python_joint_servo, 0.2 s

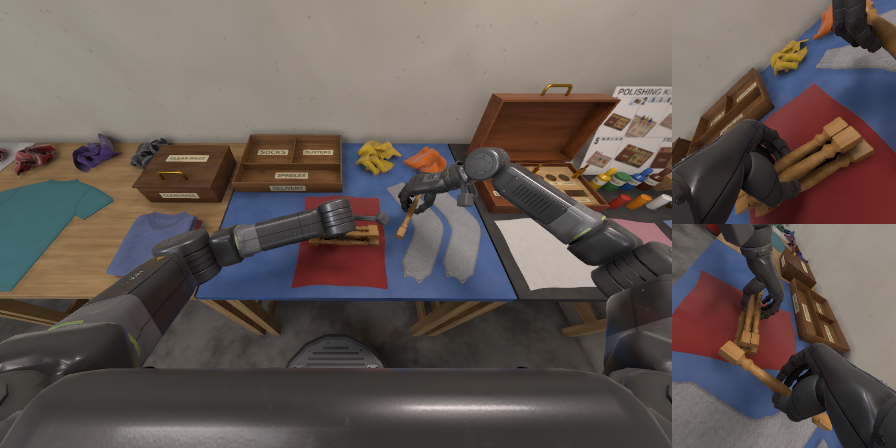R joints 52 53 -57 92 90 -61 -37, 485 -227 106, 0 1 -100, 44 90 1, 15, tips 15 32 124, 21 62 125, 4 62 125, -12 60 122, -28 60 109. L joints 51 15 -76 99 17 -87 74, 452 -21 53, 0 0 -100, -100 2 0, 34, tips 15 -16 124, 21 -65 126, 4 -66 125, -12 -66 122, -28 -61 109. Torso joints 361. Base. Head 0 54. Camera 67 -3 623, 58 0 -82, 0 -100 0
right.servo_j([0.915, 0.916, -0.998, 1.601, 1.563, -1.057, -0.644])
right.gripper.move(0.015)
right.move_thumb(0.015, 0.032, 0.124)
right.move_index(0.021, 0.062, 0.125)
right.move_middle(0.004, 0.062, 0.125)
right.move_ring(-0.012, 0.060, 0.122)
right.move_little(-0.028, 0.060, 0.109)
left.servo_j([0.896, 0.260, -1.333, 1.729, 0.303, -1.522, 1.299])
left.gripper.move(0.034)
left.move_thumb(0.015, -0.016, 0.124)
left.move_index(0.021, -0.065, 0.126)
left.move_middle(0.004, -0.066, 0.125)
left.move_ring(-0.012, -0.066, 0.122)
left.move_little(-0.028, -0.061, 0.109)
torso.move(0.361)
base.move(0.000, 0.000, 0.000)
head.move(0.000, 0.951)

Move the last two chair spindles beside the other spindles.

right.gripper.move(0.000)
right.move_thumb(0.015, 0.045, 0.120)
right.move_index(0.021, 0.056, 0.123)
right.move_middle(0.004, 0.059, 0.124)
right.move_ring(-0.012, 0.057, 0.121)
left.servo_j([0.881, 0.259, -1.340, 1.715, 0.286, -1.502, 1.303])
left.gripper.move(0.019)
left.move_thumb(0.016, -0.032, 0.122)
left.move_index(0.020, -0.056, 0.123)
left.move_middle(0.004, -0.060, 0.124)
left.move_ring(-0.013, -0.065, 0.122)
